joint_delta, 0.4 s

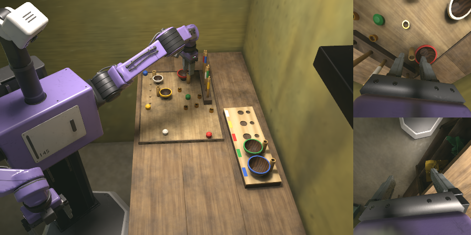R joints 158 40 38 133 -30 -76 81, 355 -161 182, 0 0 -100, 0 100 0, 94. L joints 143 52 -99 80 71 -75 -25, 0 757 95, 0 0 -100, -98 19 0, 42. Torso joints 695. Base. Camera 930 -194 1058, -52 49 -70, 68 73 0

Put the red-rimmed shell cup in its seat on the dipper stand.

R500501499501499500500500 L474526532495510528484500
